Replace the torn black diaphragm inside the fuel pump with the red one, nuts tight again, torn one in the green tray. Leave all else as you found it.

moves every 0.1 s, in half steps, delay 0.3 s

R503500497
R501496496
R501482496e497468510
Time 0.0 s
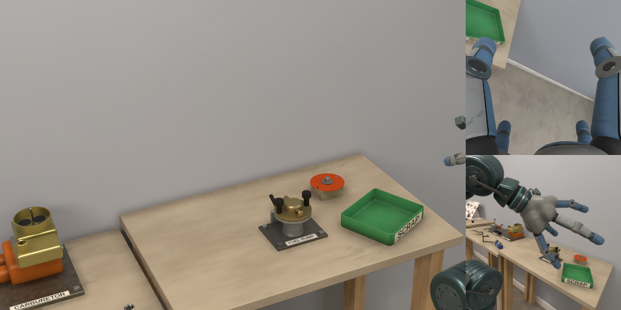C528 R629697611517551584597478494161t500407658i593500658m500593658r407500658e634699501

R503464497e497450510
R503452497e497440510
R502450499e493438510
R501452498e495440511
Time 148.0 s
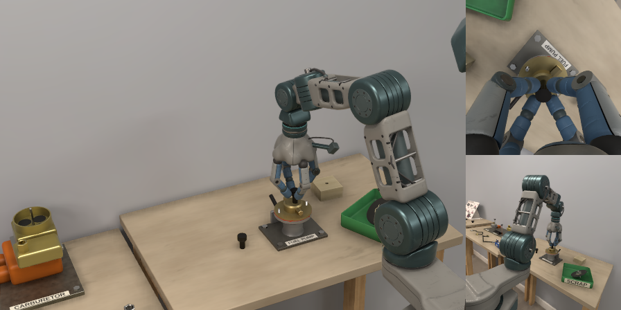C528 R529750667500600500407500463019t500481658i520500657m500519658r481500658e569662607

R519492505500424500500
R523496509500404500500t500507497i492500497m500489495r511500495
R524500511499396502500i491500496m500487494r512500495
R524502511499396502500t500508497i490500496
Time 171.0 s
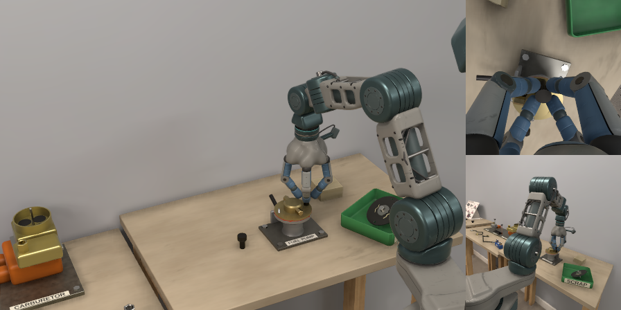C528 R537755671500600500483500401018t500481657i519500658m500518658r481500657e576664613

R501498498500614500500m500456463r542500465
R501498498500614500500
R501498498501614498500
R501498498501614498500
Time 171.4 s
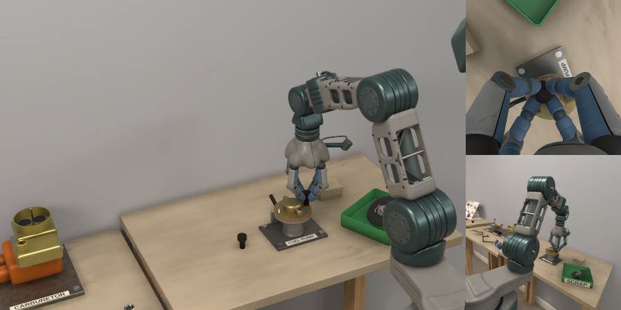C528 R537755671500600500420500440017t500482656i518500657m500518657r482500657e574663611

R501498498501614498500
R501498496502614499500
R501498496502614499500
R501498498500614500500
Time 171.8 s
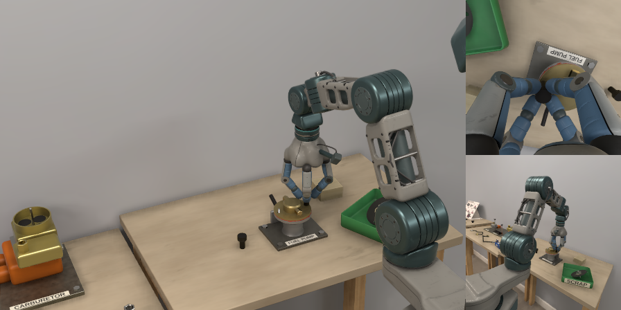C528 R537755671500600499402500518017t500482656i518500657m500517657r482500657e571663610

R501498498500614500500
R501498498500614500500
R501498498501616498500
R501498498501614498500
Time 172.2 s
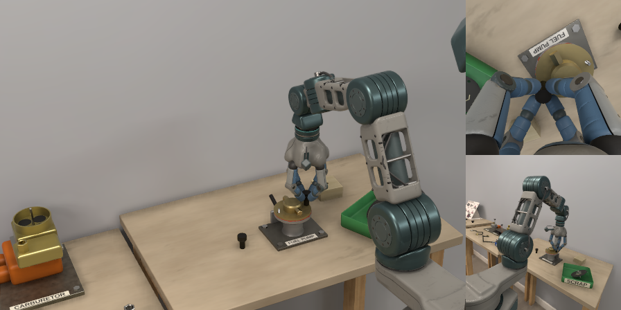C528 R537755671500600500446500584017t500482656i518500657m500517657r482500657e568663609

R501498498500614500500
R501498496500614500500
R501498496500614500500
R501498498500614500500
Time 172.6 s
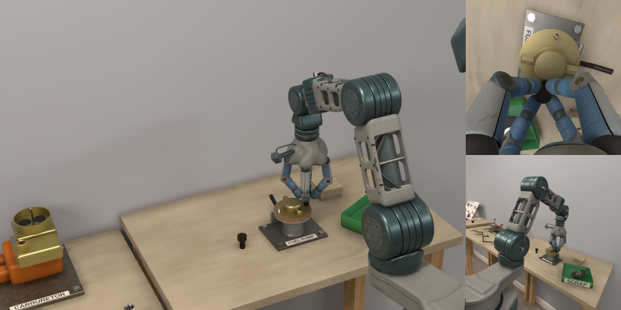C528 R537755671500600500526500597017t500482656i517500657m500518657r482500657e565663607

R501498498500614500500
R501498498500614500500
R501498498500614500500
R501498498500614500500
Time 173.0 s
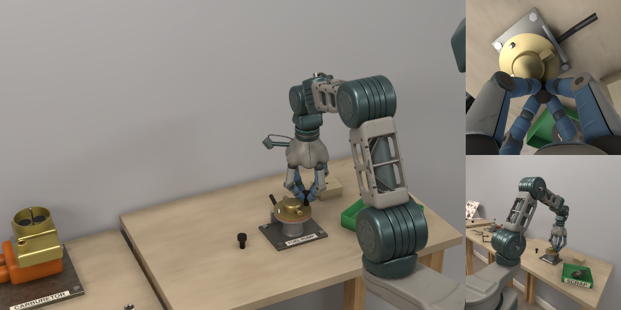C528 R537755671500600499589500547017t500482656i518500657m500517657r482500657e562664606

R501498498500610500500
R501498498502584501500
R501498498502554501500
R501498498500526500500
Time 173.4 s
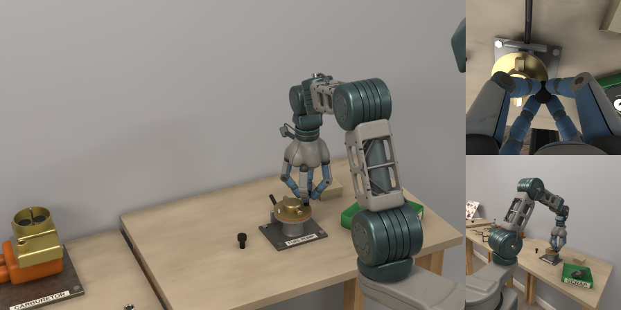C528 R537755671500600499594500467017t500482656i518500657m500518657r482500657e560664605

hold
hold
R501498498502494501500t500521487i465501476m500464475r534501476
R501498498502488501500t500508496i487500493m500487493r513500493
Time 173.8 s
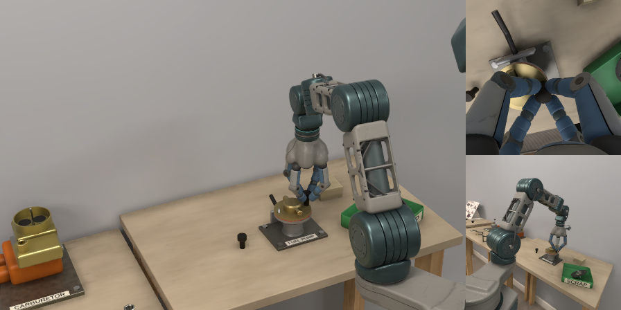C528 R537755671500600499577500436017t500482656i518500657m500518657r482500657e559665604

R501498498502474501500t500499500i501500500m500501500r499500500
R501498498500456500500t500497500i503500500m500503500r497500500
R501500498500426500500t500495500i505500500m500504500r495500500
R503500497500400500500t500493500i507500499m500507499r494500499
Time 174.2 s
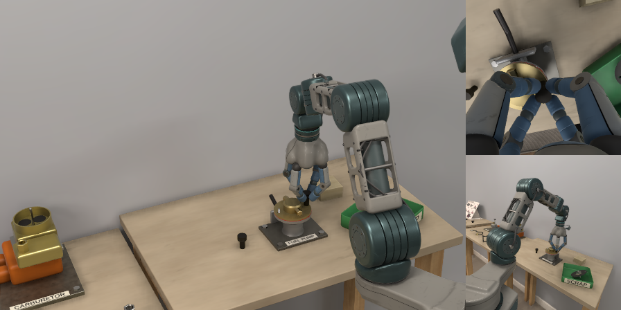C528 R537755671500600500580500441018t500482656i519500657m500519658r482500657e559665604

R503500497500388500500t500495501i506500500m500507499r494500500
R503502497500386500500m500504499r496500500
R503502497500386500500i501500500m500501500
R503502497500386500500
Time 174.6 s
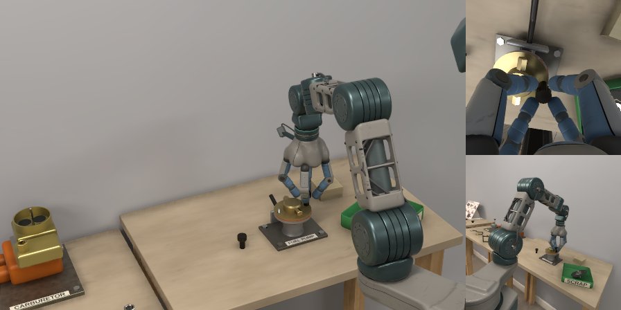C528 R536755671500600500600500494031t500475656i524500657m500525658r476500657e560664605

R501500496499386502500
R501500496499388502500
R503500497500388500500
R501500496500386500500
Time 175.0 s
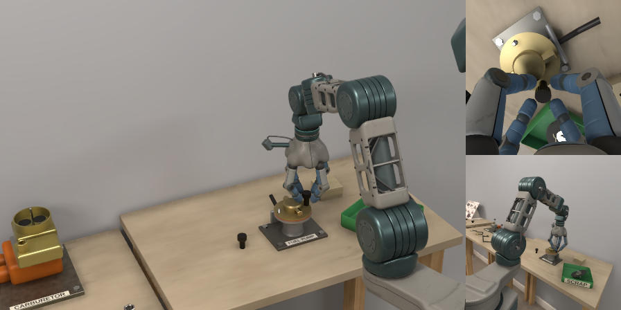C528 R537755671500600500572500569035t500474657i526500657m500527657r473500657e562664606

R501500498500386500500
R502502499500388500500
R503502497500388500500
R501500496500386500500
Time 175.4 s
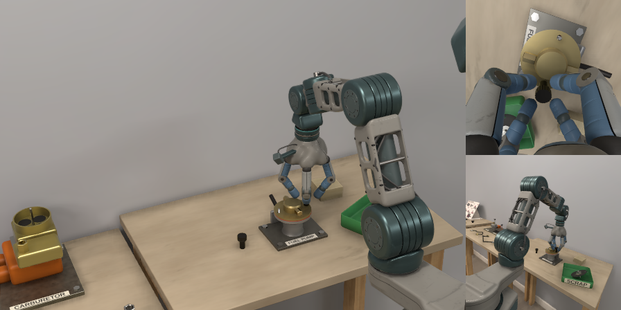C528 R536755671500600500499500600035t500474657i526500657m500527657r473500657e565663607

R501500496500386500500
R501500496500388500500
R503500497500388500500
R503500497500386500500
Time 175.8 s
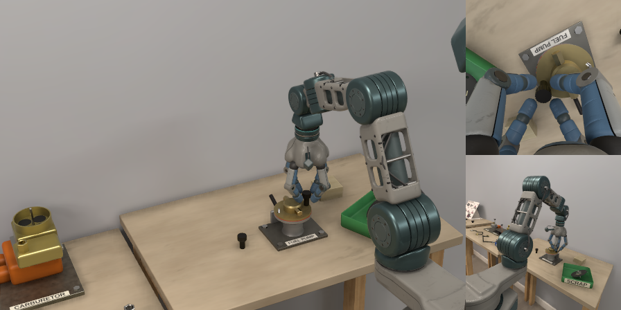C528 R537755671500600500426500567035t500474657i526500657m500527657r473500657e568663608

R501500498500386500500
R501502498500386500500
R501502496500388500500
R501500496500388500500
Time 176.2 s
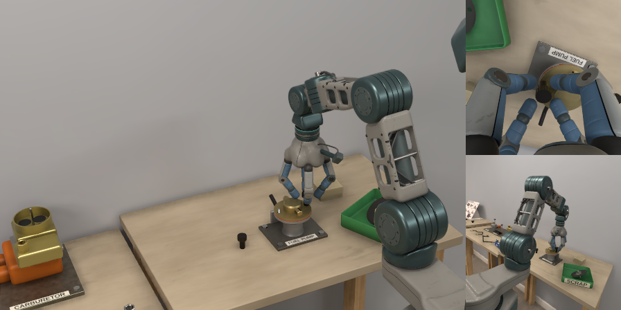C528 R537755671500600500400500492035t500474657i526500657m500527657r473500657e571663610

R501500496500386500500
R502500499499390502500t500504500i496500500m500495500r504500500
R503502497499406502500
R503500497502426501500t500505500
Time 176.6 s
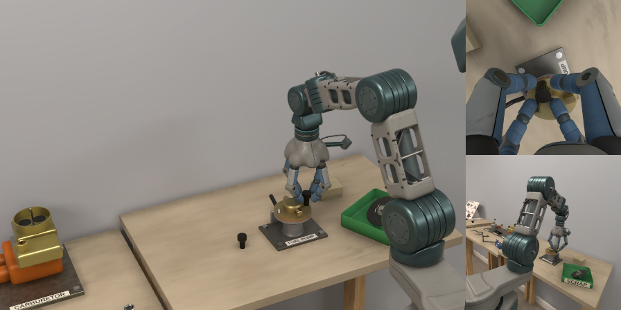C528 R537755671500600500438500422034t500474657i526500657m500527657r473500657e573663611

R499500496502450501500t500505500i496500500m500495500r504500500
R501500498500472500500t500505500i496500500m500495500r504500500
R501502498500494500500t500499500i496500500
R501502496500516500500t500499500i496500501m500500499r504500501
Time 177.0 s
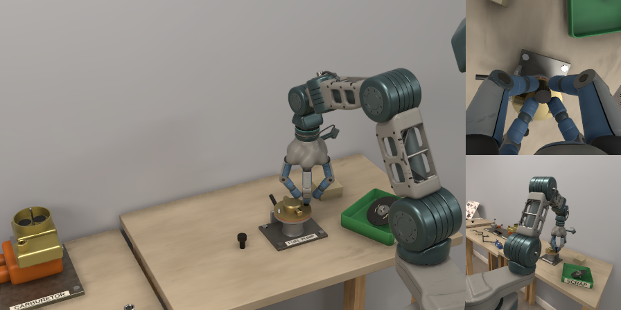C528 R537755671500600500496500400025t500478657i523500657m500522657r477500657e576664612

R501500496500542500500t500501500i501500500m500499499r499500500
R501502498500566500500t500514494i483500491m500481490r517500491
R501502498500590500500t500525486i466500477m500464477r533500477
R501500496502606501500t500531478i456500464m500455464r543500465
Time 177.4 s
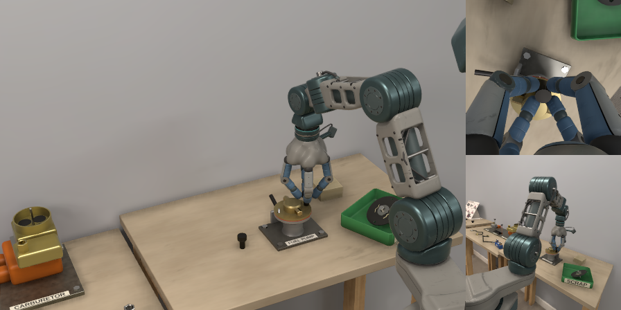C528 R537755671500600500495500400023t500479658i520500658m500520658r480500658e576664613

R501500496502614501500t500530479i458500465r542500466
R501498496500616500500i458500466r541500467
R501498498500616500500t500529480m500457465
R501498498500614500500
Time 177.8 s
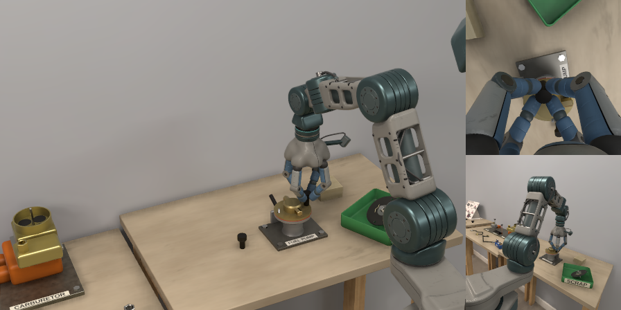C528 R537755671500600500434500425017t500483656i518500656m500518657r482500656e574663612

R501498498501614498500
R501498498501614498500
R501498498500616500500
R501498498500616500500
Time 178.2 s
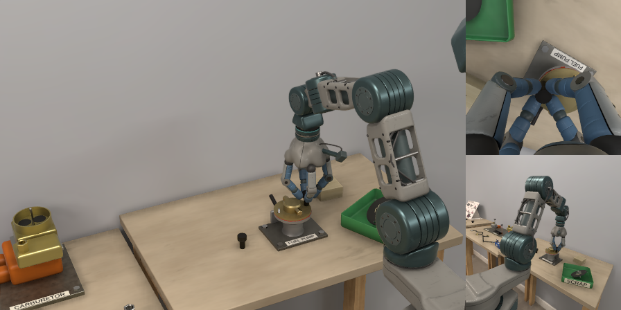C528 R537755671500600500400500498017t500483656i518500656m500518656r482500656e571663610

R501498498500614500500
R501498498501614498500
R501498498501616498500
R501498498500616500500
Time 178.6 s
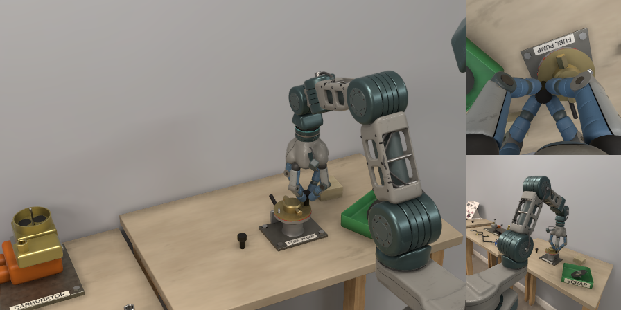C528 R537755671500600499431500573017t500483656i518500656m500518656r482500656e568663609

R501498498502614501500
R501498498501614498500
R502498499500616500500
R502498499500616500500
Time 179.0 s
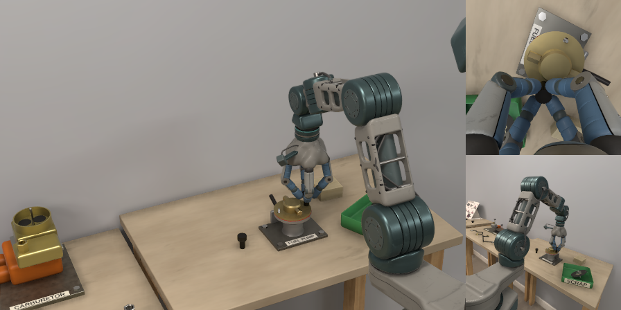C528 R537755671500600500507500600017t500483656i517500656m500518656r482500656e565663607

R502498499500616500500
R502498499500616500500m500456464r540500468
R501498498500616500500t500527483i462500472m500459469r537500473
R501498496501610498500t500529480i459500467m500456464r541500468
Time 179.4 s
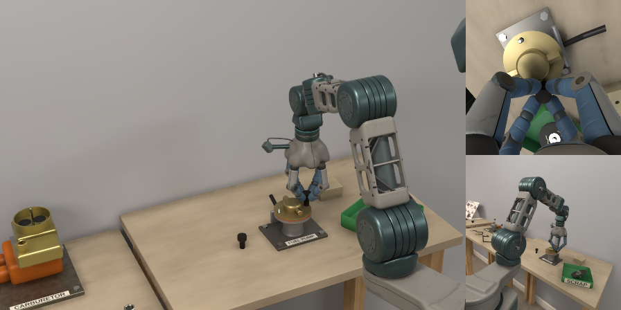C528 R537755671500600500578500562017t500483656i518500656m500518656r482500656e563664606

R501498496501584498500
R503498497502554501500
R503498497502528501500
hold
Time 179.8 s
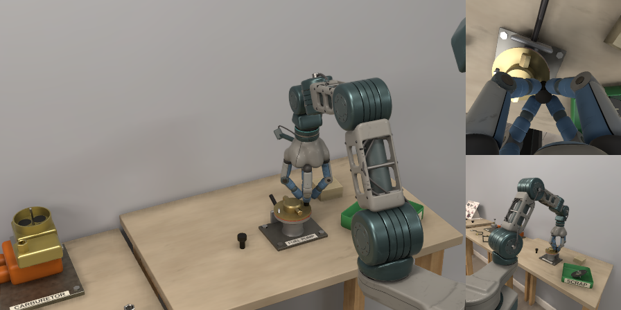C528 R536755671500600499599500488017t500483656i518500656m500518657r482500656e560664605

hold
hold
hold
hold
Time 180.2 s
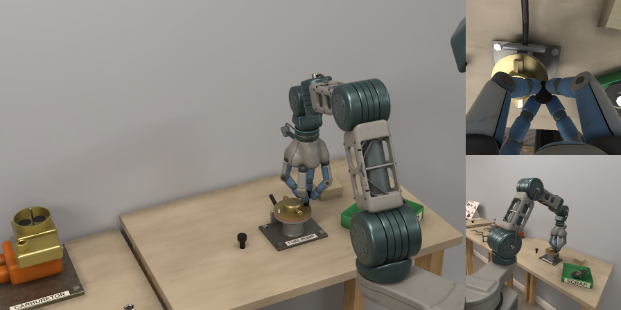C528 R537755671500600500596500471017t500483656i518500656m500518657r482500656e559665604

R503496497
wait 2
R503496497500526500500
R503496497500548500500i459501467m500456463r540501469
R501496496500550500500
R501496496500542500500
R501496496500538500500
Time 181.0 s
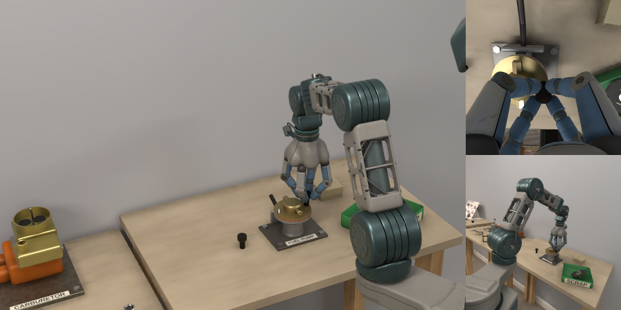C528 R537755671500600500592500461017t500483656i518500656m500518657r482500656e559665604

R503496497502538501500
R503496497502526501500
hold
hold
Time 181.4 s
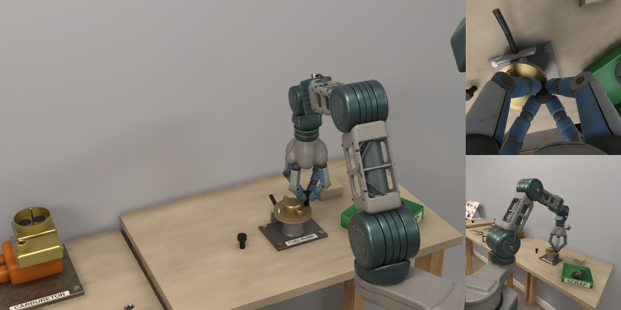C528 R537755671500600499577499436017t500483656i518500656m500518656r482500656e559665604

hold
Ri459501467m500455462r540501469
hold
R501494496
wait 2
Rt500516491i477501486m500474484r522501487
Rt500499500i499500500m500499500r499500500
Rt500498500i502500500m500502500r498500500
Rt500496500i504500500m500504500r496500500
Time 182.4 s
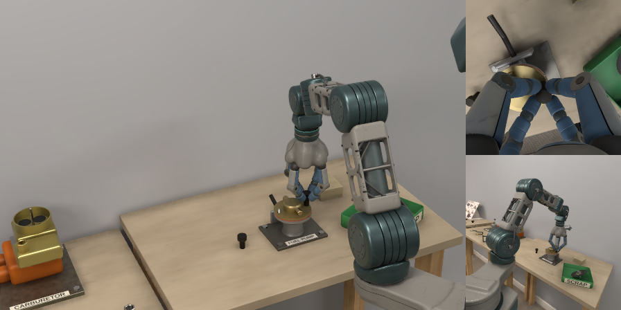C528 R537755671500600500573500431017t500483656i518500656m500518656r482500656e558665604

Rt500490500i511500499m500510499r490500500
Rt500488500i512500499m500512499r489500500
Rt500492500i509500500m500509500r492500500
Rt500496501i504500501m500504501r496500501
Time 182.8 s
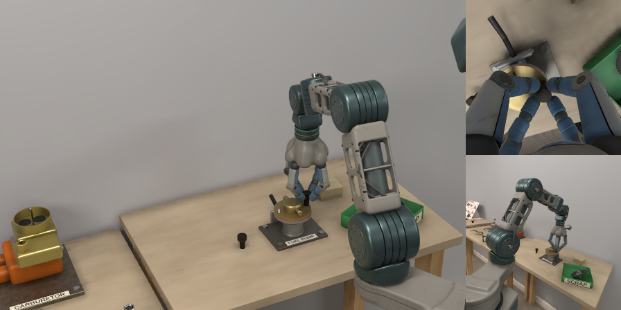C528 R537754671500600500572500431023t500480657i521500657m500521657r479500657e558665604

Rt500499501
R503500497
R503492497
R501482496
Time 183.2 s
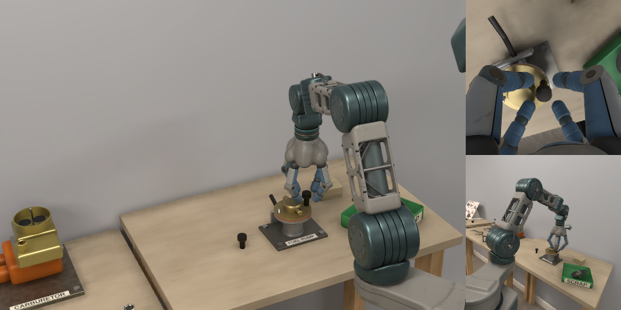C528 R536754671500600500572500430045t500469657i531500657m500532657r469500657e558665604

R493474494500488500500
R484472489500468500500
R471478485500442500500
R459488478500416500500
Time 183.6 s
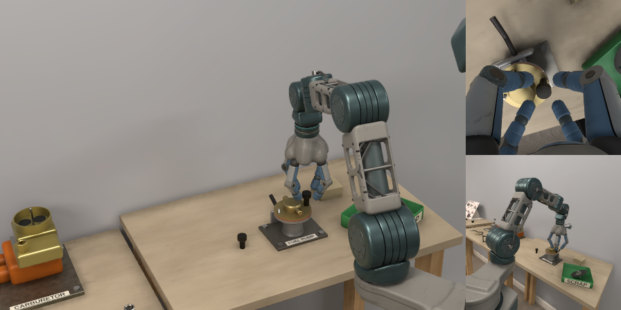C528 R536752671500600500572500431045t500468658i532500657m500532658r468500658e559665603

R449496475500398500500
R446500472500392500500
R446502472499390502500
R446504472499390502500
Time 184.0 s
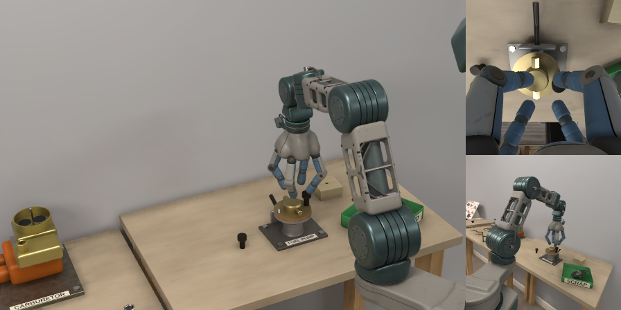C528 R529748668500600500596500472045t500468658i532500657m500532658r468500658e557664601

R445510474500390500500
R445516474500390500500
R445522474500390500500
R448526473500390500500
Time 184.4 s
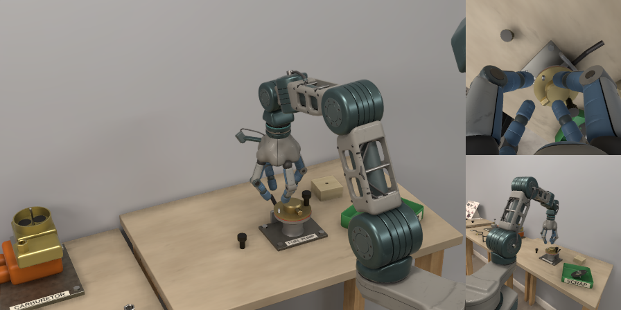C528 R517748663500600500587500549045t500468658i532500657m500532658r468500658e555664600

R446528472500390500500
R446528472499390502500
R453532476499392502500
R466540482500396500500
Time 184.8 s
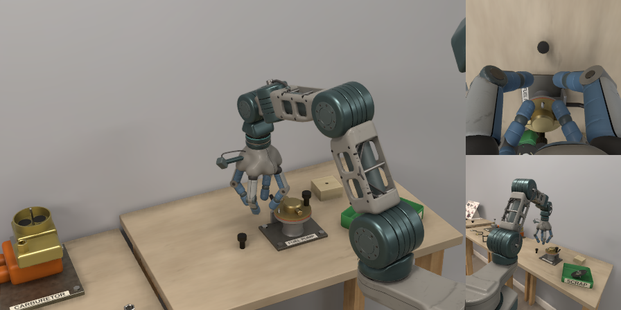C528 R506753658501600500525500597045t500468658i532500657m500532658r468500658e550665601

R477540487500412500500
R490534491500438500500
R499522496499464502500
hold
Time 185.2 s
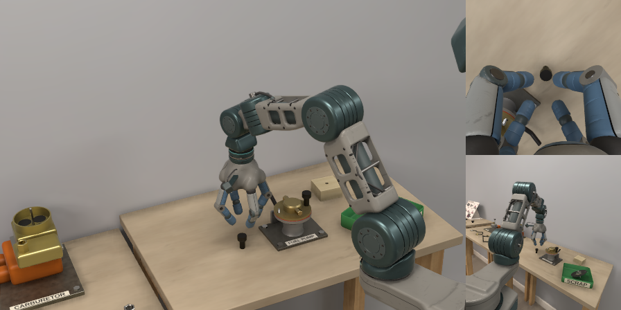C528 R496760654501600500451500587045t500468658i532500657m500532658r468500658e545668603

hold
hold
hold
R503500497500500500500
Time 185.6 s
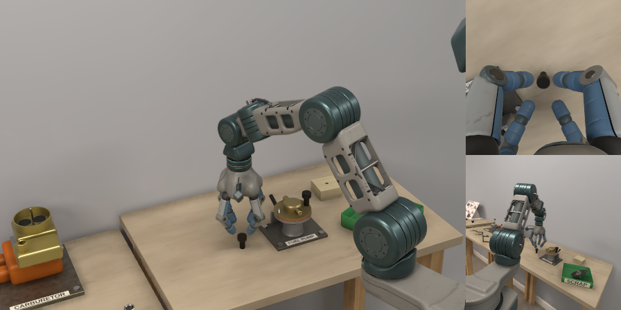C528 R495764653500600500433500574045t500468658i532500657m500532658r468500658e544669605

R503504497
hold
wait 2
R503508497
R501516496
